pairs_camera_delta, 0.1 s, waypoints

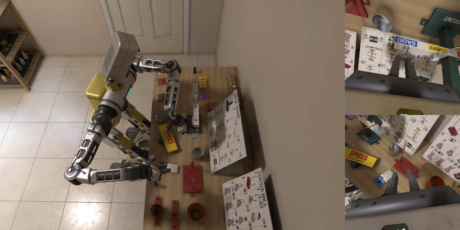R -32 273 1237, 70 6 72, 66 35 -67, 26. L 128 87 1410, 70 41 59, 4 -84 54, 15. Base. Camera 1402, -4 -54 -84

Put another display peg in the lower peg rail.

L: position x=+0 y=+5 z=+9 grip=-15 | base forward=+0 left=+0 turn_left=+0.0
